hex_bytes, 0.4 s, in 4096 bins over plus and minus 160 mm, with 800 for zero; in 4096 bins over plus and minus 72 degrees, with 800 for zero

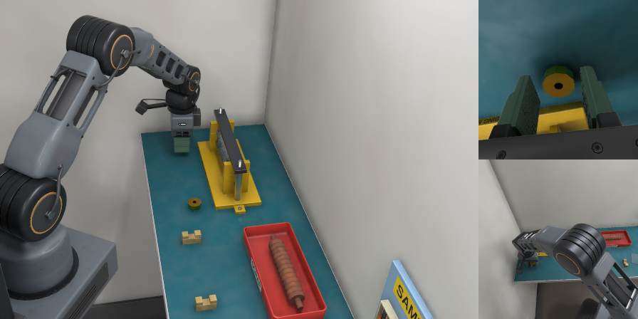R -97 868 1223, 0 100 0, -13 0 99, 44. Camera 898, 4 60 80, 100 -6 0

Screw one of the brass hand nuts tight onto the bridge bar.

7FF80089480080080088D
